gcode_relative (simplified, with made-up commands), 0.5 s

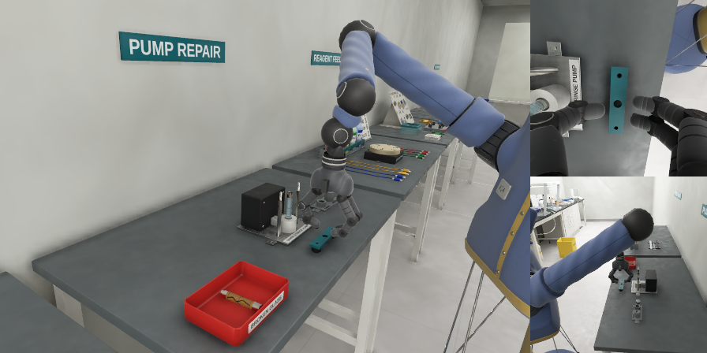R 612 14 861, 0 0 -100, -89 46 0, 38, tips 0 -31 158, 15 30 160, -15 29 160. Camera 714 891 1289, 7 -95 -31, -99 -9 4

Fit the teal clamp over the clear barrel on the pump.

G91 G1 X-0.2 Y1.6 Z-6.2 A-0.2 B-0.7 C0.0 S38.0
